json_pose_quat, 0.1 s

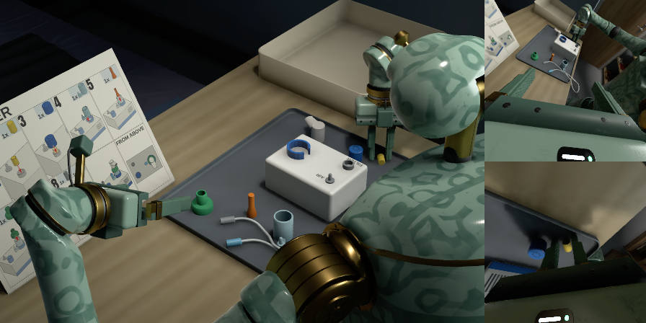R 574 -239 19, -19 12 -98, -51 -86 0, 24. L 391 348 283, 35 -82 -46, -85 -48 21, 110. Base. Camera -493 667 1053, 70 -38 -61, -49 -87 -2
{"right": {"position": [0.574, -0.239, 0.019], "rotation": [0.031, -0.958, 0.264, 0.107], "gripper": 0.024}, "left": {"position": [0.391, 0.348, 0.283], "rotation": [0.336, 0.763, -0.384, 0.396], "gripper": 0.110}, "base": [0.000, 0.000, 0.000]}

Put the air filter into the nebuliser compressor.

{"right": {"position": [0.575, -0.239, 0.016], "rotation": [0.030, -0.958, 0.264, 0.106]}, "left": {"position": [0.390, 0.348, 0.283]}}
